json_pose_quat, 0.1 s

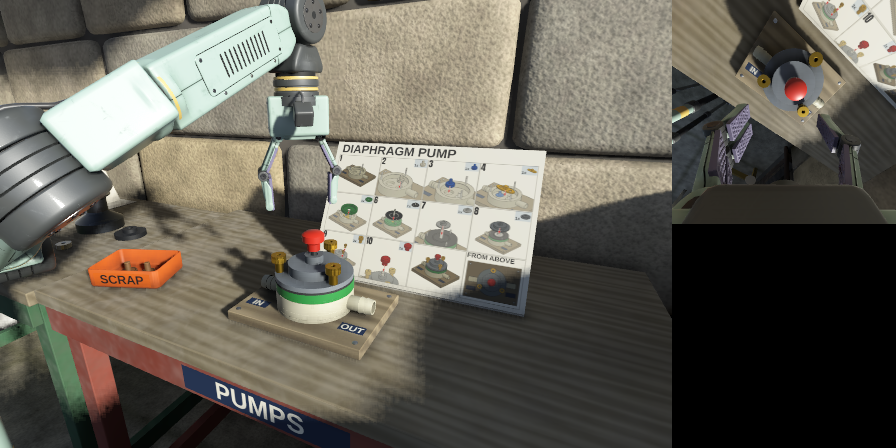R 476 -379 221, 0 0 -100, 66 -75 0, 84. Base. Camera 7 -710 372, 82 47 -33, 49 -87 -1
{"arm": {"position": [0.476, -0.379, 0.221], "rotation": [0.001, 0.936, 0.351, 0.000], "gripper": 0.084}, "base": [0.000, 0.000, 0.000]}

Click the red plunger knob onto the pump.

{"arm": {"position": [0.468, -0.379, 0.225], "rotation": [-0.001, 0.937, 0.351, -0.001]}}
